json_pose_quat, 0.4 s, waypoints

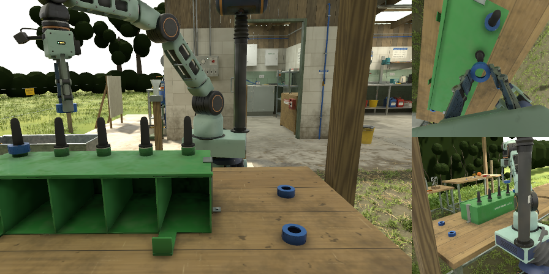R 517 -320 287, -1 0 -100, -71 -71 0, 49. Base. Camera 1193 180 350, -96 -16 -21, -16 99 -1
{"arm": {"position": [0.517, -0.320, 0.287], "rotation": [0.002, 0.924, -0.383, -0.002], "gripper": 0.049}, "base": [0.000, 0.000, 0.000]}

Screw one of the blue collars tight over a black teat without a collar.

{"arm": {"position": [0.532, -0.341, 0.284], "rotation": [0.001, 0.964, -0.267, 0.000], "gripper": 0.040}}
